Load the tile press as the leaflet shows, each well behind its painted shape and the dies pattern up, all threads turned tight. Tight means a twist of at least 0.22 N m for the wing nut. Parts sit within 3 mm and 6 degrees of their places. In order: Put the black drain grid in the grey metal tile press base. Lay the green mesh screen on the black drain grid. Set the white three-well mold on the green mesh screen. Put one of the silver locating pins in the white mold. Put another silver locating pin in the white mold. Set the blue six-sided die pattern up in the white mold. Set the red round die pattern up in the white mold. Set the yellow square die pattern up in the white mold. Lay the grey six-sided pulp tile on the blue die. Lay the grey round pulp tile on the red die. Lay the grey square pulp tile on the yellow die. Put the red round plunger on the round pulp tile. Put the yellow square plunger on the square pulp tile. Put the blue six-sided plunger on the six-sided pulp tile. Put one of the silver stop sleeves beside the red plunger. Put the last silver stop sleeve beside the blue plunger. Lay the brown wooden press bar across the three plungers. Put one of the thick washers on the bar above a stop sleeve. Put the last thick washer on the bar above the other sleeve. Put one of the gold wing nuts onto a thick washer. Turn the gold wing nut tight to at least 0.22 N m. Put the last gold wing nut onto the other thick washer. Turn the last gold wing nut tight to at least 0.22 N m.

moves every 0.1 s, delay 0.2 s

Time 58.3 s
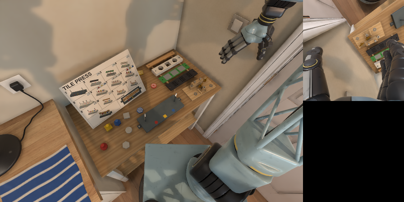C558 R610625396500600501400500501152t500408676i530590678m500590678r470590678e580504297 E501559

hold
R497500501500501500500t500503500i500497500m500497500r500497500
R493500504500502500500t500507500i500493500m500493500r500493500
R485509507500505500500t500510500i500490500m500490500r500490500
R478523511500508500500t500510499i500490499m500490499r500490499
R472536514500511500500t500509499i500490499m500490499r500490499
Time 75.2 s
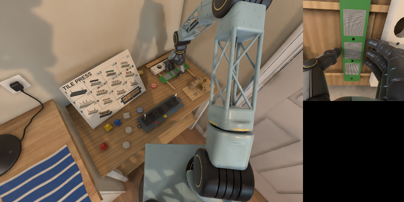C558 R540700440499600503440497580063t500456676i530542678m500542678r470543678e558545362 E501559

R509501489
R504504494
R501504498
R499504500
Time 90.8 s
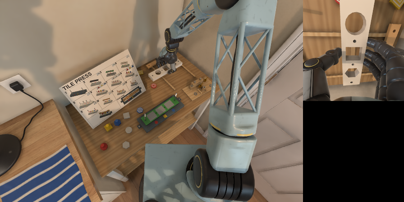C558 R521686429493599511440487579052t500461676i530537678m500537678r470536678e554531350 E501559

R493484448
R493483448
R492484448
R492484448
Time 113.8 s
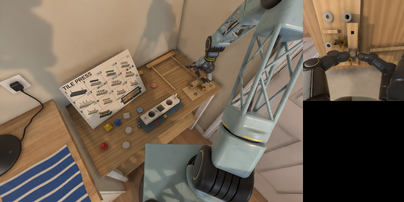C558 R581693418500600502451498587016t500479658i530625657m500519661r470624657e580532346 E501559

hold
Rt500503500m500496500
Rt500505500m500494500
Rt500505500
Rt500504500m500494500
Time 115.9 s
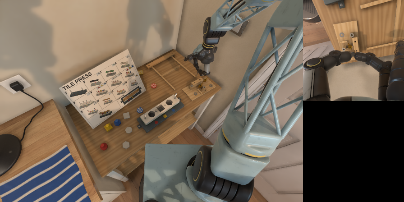C558 R565661404501600502465498594006t500483658i530607671m500512660r470601673e566510320 E501559

R448505457499511500500
R448507457499511500500i500496502r500498501
R449510458500511501500i500495503
R449514459500510501500
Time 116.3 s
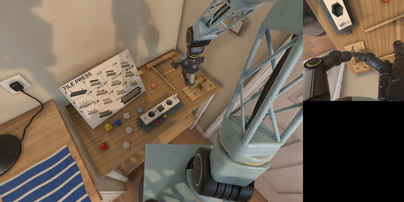C558 R541662384501600502483498599006t500483658i530602673m500512660r470596676e553504308 E501559

R454521463499508500500
R464529470499507500500
R476532480499505501500
R488527490500503501500
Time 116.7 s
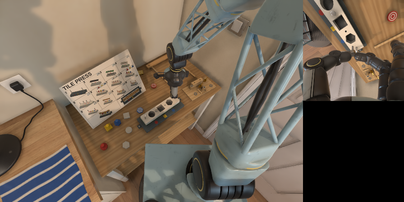C558 R524667370501600502496498600006t500483658i530598675m500512660r470594677e546503306 E501559

R496519496
hold
hold
R501499500
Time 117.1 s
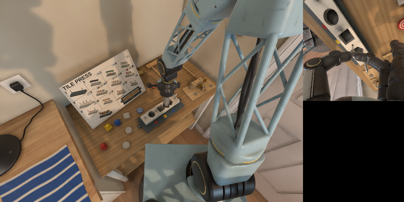C558 R517678364501600501501499600006t500483658i530598676m500512660r470594677e540507314 E501559

R501500500500501500500
hold
hold
hold
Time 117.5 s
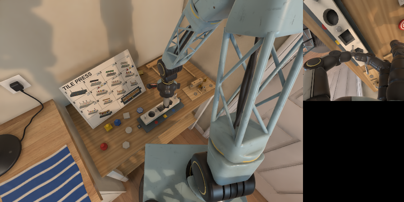C558 R517679364501600501501499600006t500483658i530598676m500512660r470594677e540507314 E501559

R501502500
R503503500
R504504500
R503504500500500501500
R502505500
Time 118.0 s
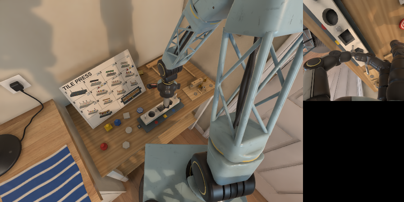C558 R518680364501600501501499600006t500483658i530598676m500512660r470594677e540507315 E501559

R501505500
R500504500
R499504500
R500505500
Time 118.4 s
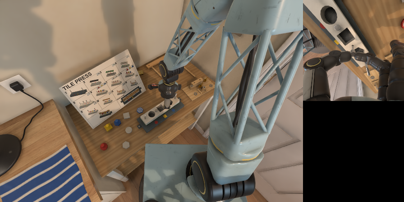C558 R519682364500600501501499600006t500483658i530598676m500512660r470594677e540508317 E501559

R500506500
R500506499
R500506499
R500506500
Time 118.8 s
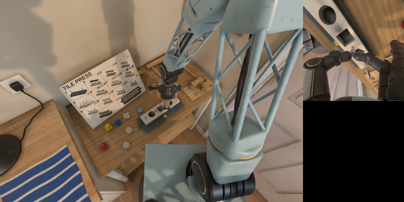C558 R519684364500600501501499600006t500483658i530598676m500512660r470594677e539510320 E501559

R500506500
R500505500
R501506500
R501506500
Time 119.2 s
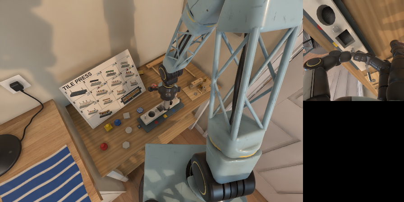C558 R518686364500600501501499600006t500483658i530598676m500512660r470594677e538511321 E501559

R500506500
R500505500
R500506500
R500506500
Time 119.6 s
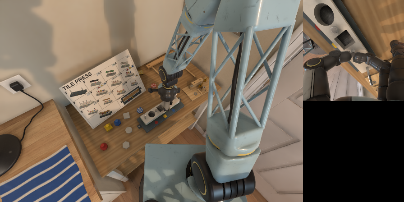C558 R519689364500600501501499600006t500483658i530598676m500512660r470594677e537512324 E501559

R500504500
R500499500
hold
R500500500
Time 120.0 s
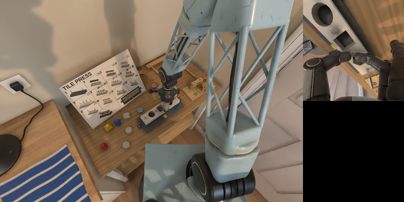C558 R519690364500600501501499600006t500483658i530598676m500512660r470594677e537513325 E501559

hold
hold
hold
Rt500504498m500494498
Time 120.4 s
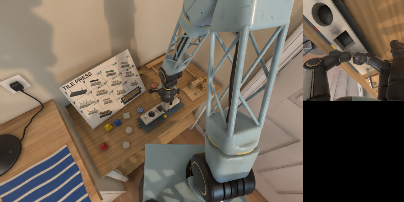C558 R519690364500600501501499600006t500483658i530598676m500512660r470594677e537513325 E501559

Rt500501499m500498499
Rt500499500m500501500
hold
Rt500499500m500502500
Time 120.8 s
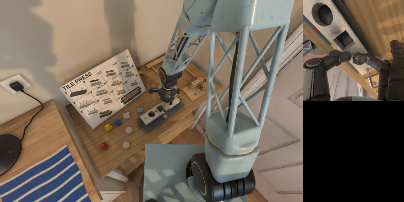C558 R519690364500600501501499600006t500483658i530598676m500512660r470594677e537513325 E501559

Rt500498500i500505497m500504500r500506497
Rt500495500i500515491m500507500r500517491
Rt500492500i500516490m500509500r500520489
Rt500489500i500516490m500511500r500518488
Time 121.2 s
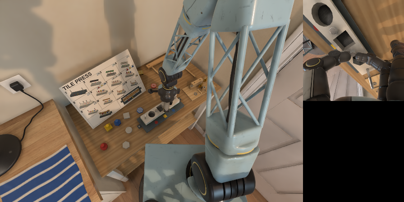C558 R519690364500600501501499600010t500481658i530600674m500515660r470597675e537513325 E501559

Rt500488502i500513490m500511500r500512491
Rt500490500i500510492m500510500r500505496
Rt500494500i500507494m500506500r500505496
Rr500505496
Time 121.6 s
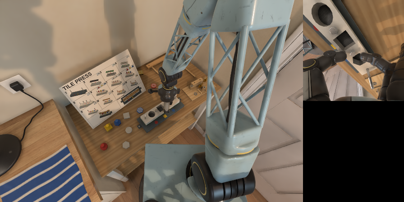C558 R519690364500600501501499600033t500470659i530619662m500527660r470616665e537513325 E501559

Ri500502498r500505496
R499499500r500505495
R496491499500505500500
R491485499500512500500r500504496
R482486499501521499500r500503497
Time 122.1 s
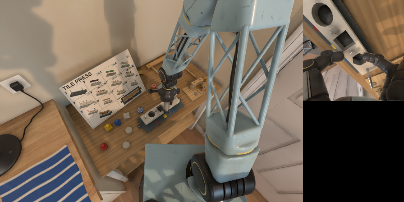C558 R518690364500600501501499600042t500466658i530624657m500531660r470621660e537513325 E501559

R472493499501529499500r500503497
R466500499500532500500
R465504498500532500500r500503497
R465507498501530500500r500503497
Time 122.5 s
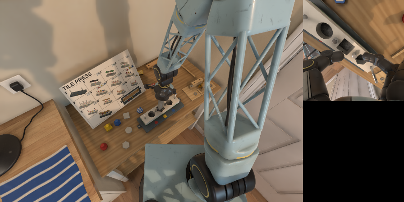C558 R510685363501600502534498594042t500466658i530624657m500531660r470619662e527511318 E501559

R457512498501521499500r500503497
R450517498r500503497
R453522498r500503497
R462523498
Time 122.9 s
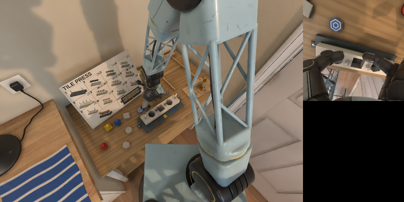C558 R496688363502600502564497577042t500466658i530624657m500531660r470618663e516514318 E501559

R477521498r500505496
R488518499r500506495
R496512499
Rr500505496
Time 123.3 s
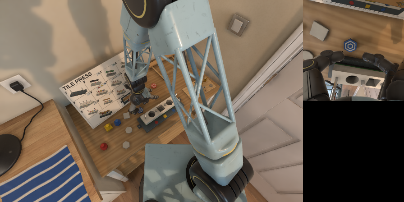C558 R480698361503600502564497576042t500466658i530624657m500531660r470617664e500523322 E501559

Rr500505496
Rr500505496
Rr500503497
R500501500
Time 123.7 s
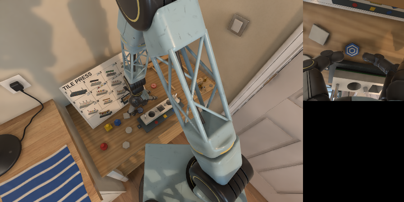C558 R479700361502600502564497576042t500466658i530624657m500531660r470621660e500524323 E501559

R500505499r500502498
R500508498500501501500
R500510498
R501510499
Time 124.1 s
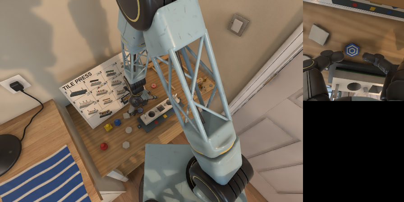C558 R479701361502600502564497576042t500466658i530624657m500531660r470624657e499524324 E501559

R500510500
R500508501
hold
hold
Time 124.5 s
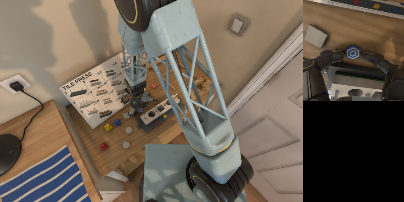C558 R479706361501600502565498576042t500466658i530624657m500531660r470625657e498527327 E501559

hold
Rt500504500m500497500
Rt500506500m500495500
Rt500506500m500495500
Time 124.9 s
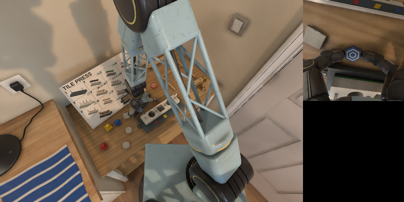C558 R479706361501600502565498576042t500466658i530624657m500531660r470625657e498528327 E501559

Rm500495500
Rt500498500m500499500
Rt500500499i500499501m500496498r500499501
Rt500501498i500494505m500495497r500494505
Ri500493506r500493506
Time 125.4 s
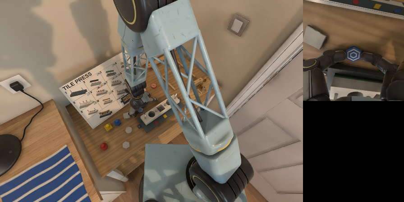C558 R479706361501600502565498576033t500471658i530624657m500527661r470625657e498527327 E501559

R500496500500499500500t500503499i500492506m500496499r500492506
R501485500500498500500i500492506r500492506
R506472501500494500500i500492506r500492506
R519459502500486500500t500504499i500492505m500495499r500492505
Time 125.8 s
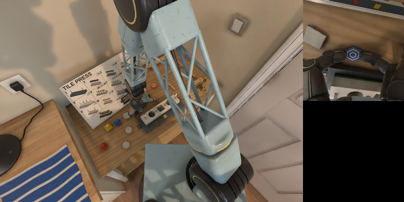C558 R479705361501600502564498576030t500471657i530617663m500524659r470617663e499526326 E501559

R533458505500479500500t500505498i500492505m500494498r500492505
R542467507500476500500t500506498i500492505m500493498r500492505
R546479507499475500500i500492505r500492505e542484495
R547487508499476500500i500492505m500492497r500492505e533489496
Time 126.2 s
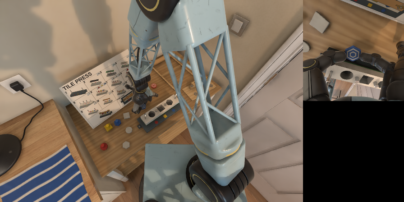C558 R486692362501600503551497586030t500471658i530608669m500524660r470608669e510517320 E501559

R548490508499476500500i500493503r500494503e526492497
R548493508500477500500r500496502e523493498
R548498508500478500500e520496502
R547503508500480500500i500498501r500497501e517500507
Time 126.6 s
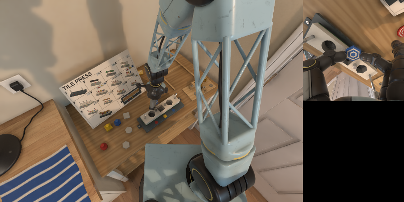C558 R505685366500600503518498598030t500472658i530599675m500525660r470599675e525511318 E501559

R536510505500485499500e512505512
R520515503500491499500e506508516
R507512501e500507513
R501505501e498503506
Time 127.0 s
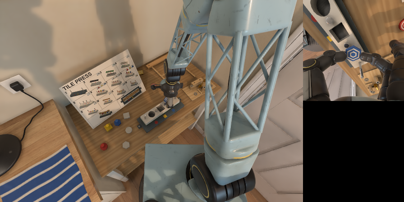C558 R523686369499600503491497600030t500472658i530596676m500525660r470596676e533511320 E501559

Re498500500
R500500499
R500500500500500500500
hold
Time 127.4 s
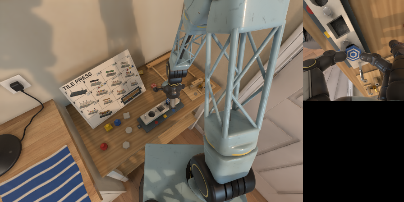C558 R525689369499600503487497599030t500472658i530595676m500525660r470595676e533513324 E501559

R500501500
R501503499501500500500
R501505499502499499500
R501506499503499499500
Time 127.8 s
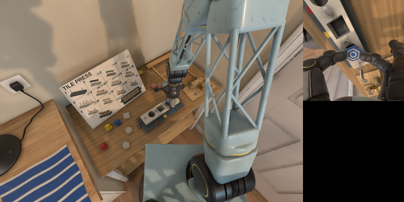C558 R525689369499600503487497599030t500472658i530595676m500525660r470595676e533513324 E501559

R500506500
R501505500
R501504500
R500504500501500500500
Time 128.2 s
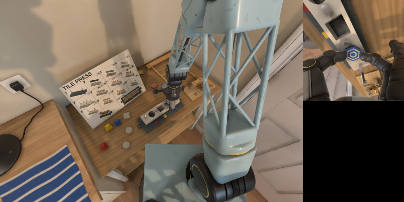C558 R525691369500600505486495599030t500472658i530595676m500525660r470595676e532514325 E501559

hold
hold
R500500500
hold
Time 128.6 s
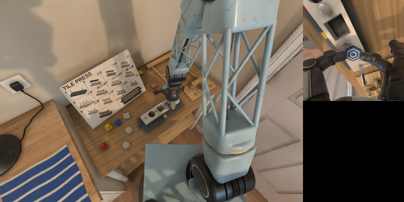C558 R525693369500600506486494599030t500472658i530595676m500525660r470595676e531515326 E501559

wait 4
Rt500503499m500495498
Rt500501500m500499500
Rt500499500m500501500
hold
Rt500498500m500502500
Rt500497500m500502500
Rt500494501m500505500
